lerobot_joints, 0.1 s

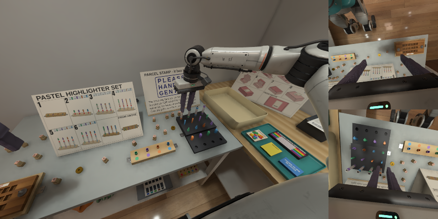R joints 106 45 -108 87 -78 84 -140, 517 -271 931, -1 1 -100, 2 100 1, 26. L joints 125 64 -96 109 -67 109 -132, 380 315 1093, 0 0 -100, 0 100 0, 128. Torso joints 336. Base. Head -19 42. Camera 149 -27 1312, 70 -24 -67, -33 -95 0
{"right_j1.pos": 105.7, "right_j2.pos": 45.1, "right_j3.pos": -108.1, "right_j4.pos": 86.8, "right_j5.pos": -77.8, "right_j6.pos": 84.0, "right_j7.pos": -139.9, "right_grip.pos": 20, "left_j1.pos": 125.3, "left_j2.pos": 64.0, "left_j3.pos": -96.4, "left_j4.pos": 108.7, "left_j5.pos": -66.6, "left_j6.pos": 108.7, "left_j7.pos": -132.1, "left_grip.pos": 100, "t1.pos": 335.9, "forward.pos": 0.0, "left.pos": 0.0, "turn_left.pos": 0.0, "pan.pos": -19.0, "tilt.pos": 42.1}

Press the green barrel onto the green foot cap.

{"right_j1.pos": 105.0, "right_j2.pos": 44.6, "right_j3.pos": -107.5, "right_j4.pos": 77.3, "right_j5.pos": -77.8, "right_j6.pos": 85.9, "right_j7.pos": -148.4, "right_grip.pos": 20, "left_j1.pos": 125.3, "left_j2.pos": 63.9, "left_j3.pos": -96.4, "left_j4.pos": 108.7, "left_j5.pos": -66.6, "left_j6.pos": 108.7, "left_j7.pos": -132.1, "left_grip.pos": 100, "t1.pos": 336.1, "forward.pos": -0.1, "left.pos": 0.1, "turn_left.pos": 0.0, "pan.pos": -18.8, "tilt.pos": 42.0}
